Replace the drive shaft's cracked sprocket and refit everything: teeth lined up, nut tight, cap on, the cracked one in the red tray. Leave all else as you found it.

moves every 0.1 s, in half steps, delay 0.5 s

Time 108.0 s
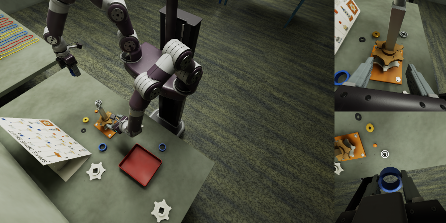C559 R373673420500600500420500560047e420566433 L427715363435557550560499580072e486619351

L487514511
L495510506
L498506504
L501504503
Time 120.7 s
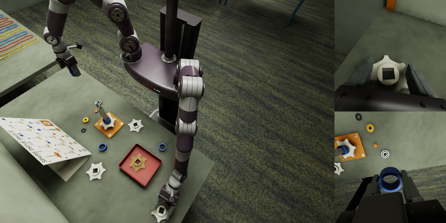C559 R374673419500600500420500560047e420566433 L500742244460557429413499549071e526652325

L501500503500500500460
L501498503500500500460
L502498501500500500490
L502496501500500500490
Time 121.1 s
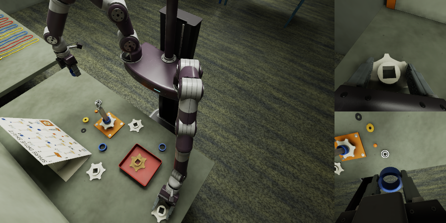C559 R374673420500600500420500560047e420566433 L500744244460557428413500549071e526654325

L502486501500500500490
L498472504
L491452513500504500500
L479438527500512500500
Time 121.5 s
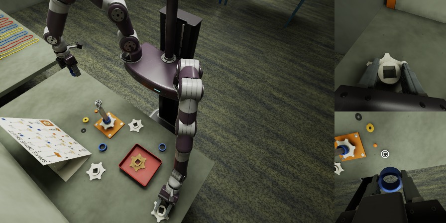C559 R374673420500600500420500560047e420566433 L500744244460557428413500549047e526654325

L460436551500524500500
L444442572500532500500
L436448584500536500500
L435450586499538502500
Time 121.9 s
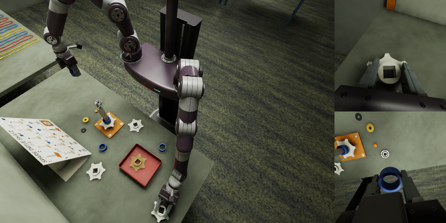C559 R374673419500600500420500560047e420566433 L500742244460557428413500549047e526652325

L434450587501538503500
L434448587502538501500
L434448587500540500500
L436448588499540502500
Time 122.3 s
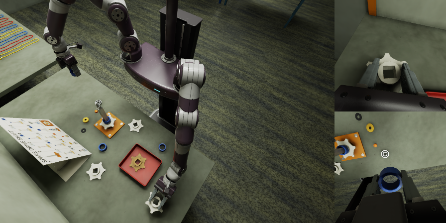C559 R374673420500600500420500560047e420566433 L491728256449558436422500563047e525637327

L435450590501538503500
L437448591502538501500
L438448589502538501500
L438448589501540503500
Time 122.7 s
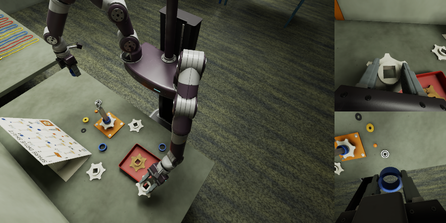C559 R374673419500600500420500560047e420566433 L477718274434558452441500581047e522625332

L438448589501540503500
L439448590500538500500
L441448591500538500500
L441448591501538503500
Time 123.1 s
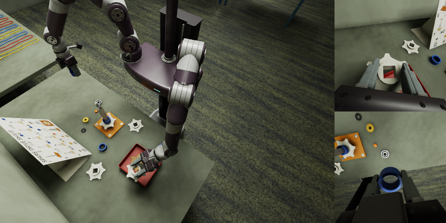C559 R374673420500600500420500560047e419566433 L464708292424558471464500593047e518614338

L442448589501538503500
L442448589502540501500
L444448590502540501500
L444448590501538503500
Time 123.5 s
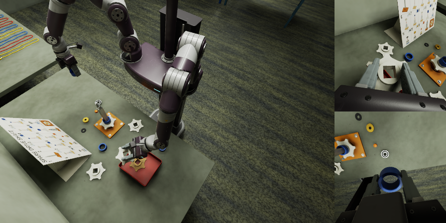C559 R373673420500600500420500560047e419566433 L453699308419558489487500599047e512604344

L444448590501538503500
L444446590500538500500
L447446589500538500500
L448448588502538501500
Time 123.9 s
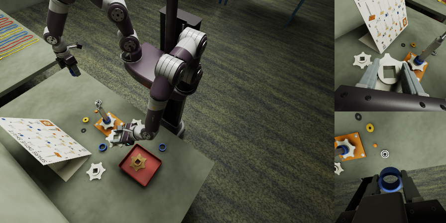C559 R373673420500600500420500560047e419566433 L440689327419558511514500599047e507596350

L448454588501538503500
L448464586501536503500
L454486580502534501500
L460506572502532501500
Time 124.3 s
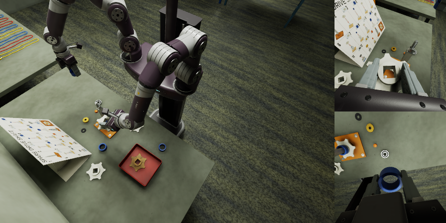C559 R373673420500600500420500560047e419566433 L426677348426558535542500591047e501590356

L472516553500524500500
L483514532499514502500
L495506513
L502500505
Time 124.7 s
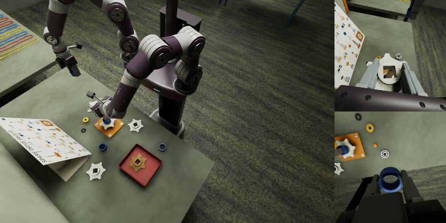C559 R373673420500600500420500560047e419566433 L416669363436557551562500578047e494587361

L504498502
hold
L502500501
L502508501
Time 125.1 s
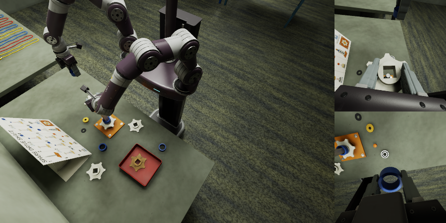C559 R373674420500600500420500560047e420566433 L409672375446557562575500566047e486592363

L502520501498502499500
L502534501
L502544501498500499500
L502548501
L504546500
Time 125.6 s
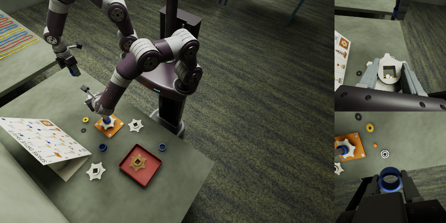C559 R373673420500600500420500560047e420566433 L409672375446557562575500566047e485592363

L504536500
L503528499
L503526499
L504530500
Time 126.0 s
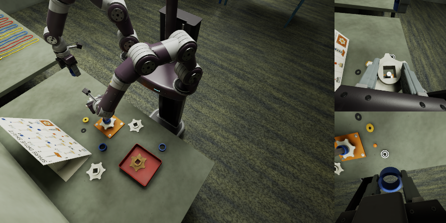C559 R373673420500600500420500560047e420566433 L409679375447558562576500565047e483597362

L503542499
L502554501
L502562501
L503564499
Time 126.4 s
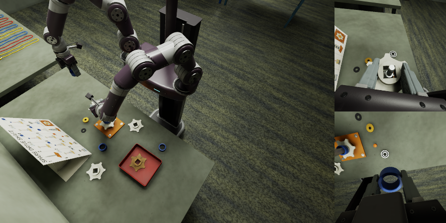C559 R373673420500600500420500560047e420566433 L409688375447558561576500566047e480602361

L503564499
L503562499
L503560499
L503554499
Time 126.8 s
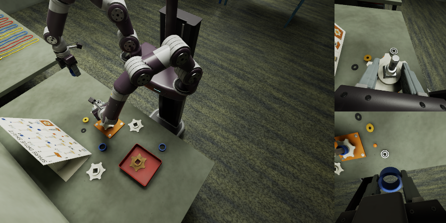C559 R373673420500600500420500560047e420566433 L409697375447558562576500565047e478609359

L503540499
L503526499
L502514501
L502506501
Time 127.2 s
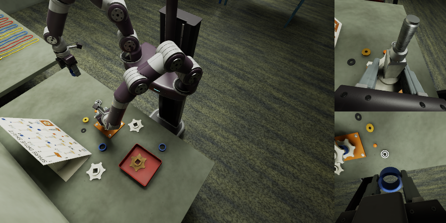C559 R373673420500600500420500560047e420566433 L409711375447558562576500565047e475621358

L503502499
L503502499
hold
L502500501
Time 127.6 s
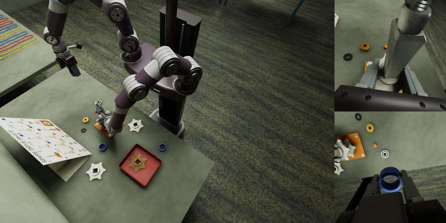C559 R373673420500600500420500560047e420566433 L409721375447558562576500565047e473629357

hold
L502500501
hold
L503498499
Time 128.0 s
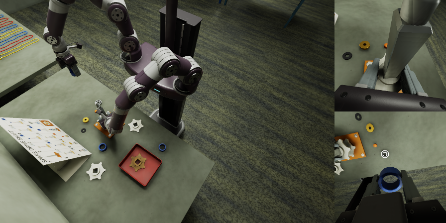C559 R373673420500600500420500560047e420566433 L409722375447558562576500566047e473630357

hold
hold
hold
hold
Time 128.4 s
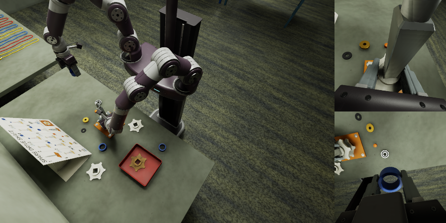C559 R373673420500600500420500560047e420566433 L409723375447558562576500566047e473631357

L503498499
hold
hold
L503498499500500500516
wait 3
L506494497
L512484490
L524476476500500500505
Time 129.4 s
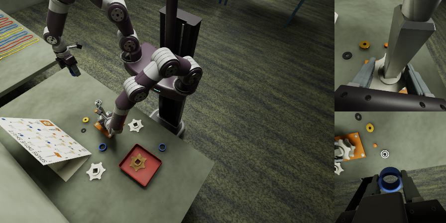C559 R373673420500600500420500560047e420566433 L409723375447558562576500565063e473631357

L540474458
L556476444500500500505
L569480441
L581492445500498500500
L594510454500494500500
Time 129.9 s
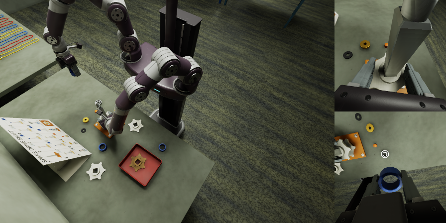C559 R373673420500600500420500560047e420566433 L410722374447558562576500566063e474630356

L604520460500492500500
L610524463500494500500
L610526463500494500500
L607526463500492500500
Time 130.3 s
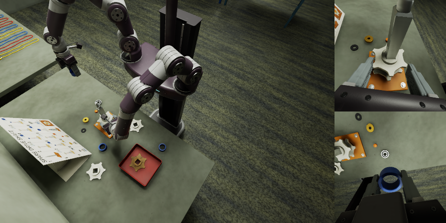C559 R373673420500600500420500560047e420566433 L418717365446558561575500566072e480624349

L607526463500492500500
L607526463501494498500
L610526463501494498500
L608526462498494499500
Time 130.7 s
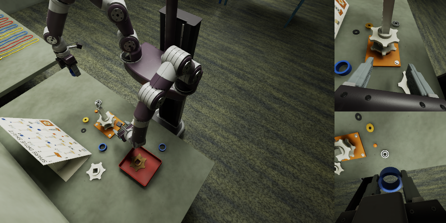C559 R373673420500600500420500560047e419566433 L438719355443558559572500569072e492623341

L607526463498492499500
L607526463501492498500
L604524464501494498500
L597522465499494497500
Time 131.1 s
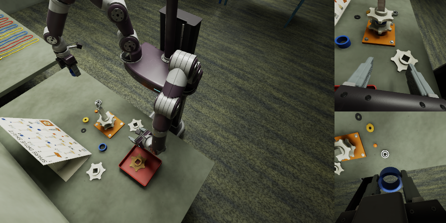C559 R373673420500600500420500560047e419566433 L463725346439557555568500574072e507627333

L579520474
L554514483500498500500
L530508491500498500500
hold
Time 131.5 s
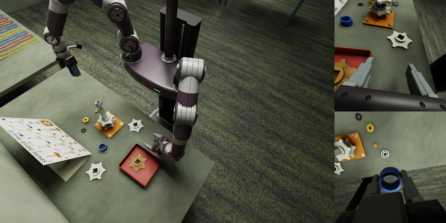C559 R374673420500600500420500560047e419566433 L485730338436557552563500578072e525632327

hold
hold
L502498501
L502500501
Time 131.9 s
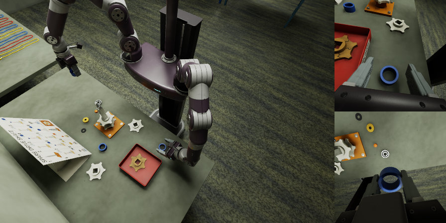C559 R374673419500600500420500560047e419566433 L502734332434557549560500580072e538636325

L497506505
L493516510
L487530511
L486538513
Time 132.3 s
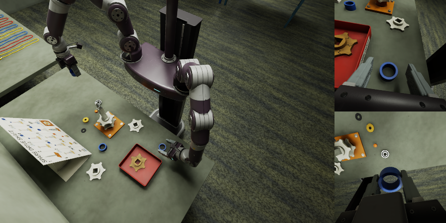C559 R374673419500600500420500560047e419566433 L503735331434557549560500580072e539637325

L490534511
L497526505
L501516503
L502510501
